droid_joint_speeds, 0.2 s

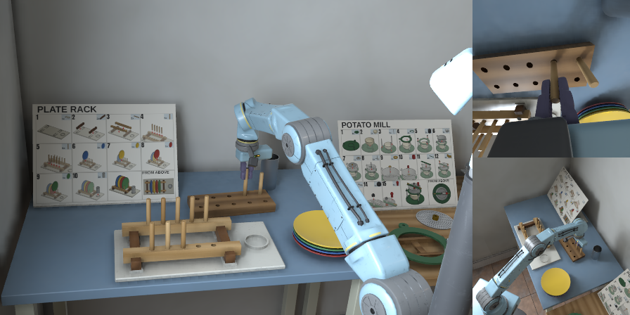R joints 24 54 -9 52 -18 89 -27, 653 -317 946, 0 0 -100, -51 -86 0, 10. Torso joints 467. Camera -153 886 1638, 52 -75 -40, -80 -60 6

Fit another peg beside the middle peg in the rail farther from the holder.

[-0.12, -0.29, -0.03, 0.16, -0.08, 0.17, 0.01, 1.00, 0.000]
